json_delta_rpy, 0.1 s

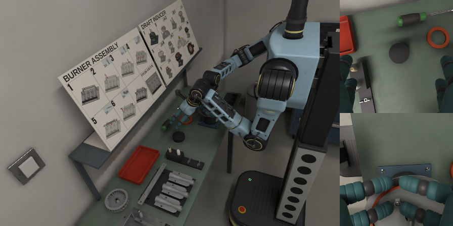R 365 23 86, 1 7 -100, 100 -5 1, 6, tips 19 -11 109, 19 11 109, -19 11 109, -19 -11 109. L 447 186 185, 48 -12 -87, -25 -97 0, 112, tips 19 66 131, 19 -66 131, -19 -66 131, -19 66 132. Base. Camera 49 921 876, 42 -66 -62, -89 -44 -13

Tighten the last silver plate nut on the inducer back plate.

{"right": {"position": {"x": -3.6, "y": -2.0, "z": 0.0}, "rotation": {"roll": 0.0, "pitch": 0.2, "yaw": 11.9}, "grip": 0.06}}
